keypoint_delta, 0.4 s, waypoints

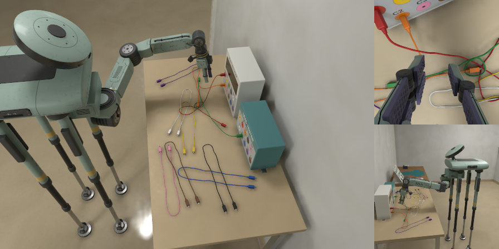R 116 1029 1210, 23 97 -5, -26 1 -97, 34. Base. Camera 1175, 0 77 64, 100 0 0

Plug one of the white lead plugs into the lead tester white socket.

R441513433508500464464499488 B500500500
